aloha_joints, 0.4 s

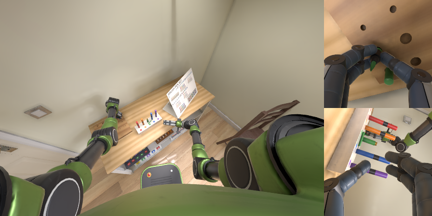R joints 15 -2 71 60 -62 -129, 493 -99 90, 27 96 -1, -42 12 90, 22, tips 0 -20 145, 12 19 147, -12 19 147. L joints 6 32 43 -32 -71 -94, 636 319 37, -3 -15 -99, 13 98 -15, 3, tips 0 11 144, 12 -10 146, -12 -10 146. Torso joints 747. Base. Camera 104 -10 939, 53 -8 -84, -15 -99 0
[0.112, 0.565, 0.752, -0.565, -1.235, -1.649, 0.03, 0.000, 0.011, 0.144, 0.012, -0.010, 0.146, -0.012, -0.010, 0.146, 0.259, -0.030, 1.237, 1.044, -1.075, -2.245, 0.17, 0.000, -0.020, 0.145, 0.012, 0.019, 0.147, -0.012, 0.019, 0.147, 0.747, 0.000, 0.000, 0.000]

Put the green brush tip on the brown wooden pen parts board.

[0.112, 0.577, 0.715, -0.570, -1.214, -1.634, 0.00, 0.000, 0.000, 0.139, 0.012, -0.002, 0.143, -0.012, 0.001, 0.142, 0.259, -0.030, 1.237, 1.044, -1.076, -2.245, 0.17, 0.000, -0.020, 0.145, 0.012, 0.019, 0.147, -0.012, 0.019, 0.147, 0.747, 0.000, 0.000, 0.000]
